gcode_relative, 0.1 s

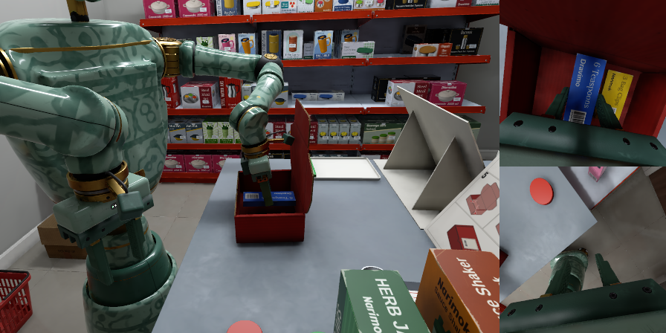R 468 -246 996, 0 0 -100, 4 -100 0, 46. L 461 171 902, 17 11 -98, 57 -82 1, 50. Base. Camera 826 -420 1301, -53 74 -41, 82 57 -3

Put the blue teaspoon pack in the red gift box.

T2 G91 G1 X-0.1 Y-0.3 Z-4.7 A0.0 B0.0 C0.0 S43.6
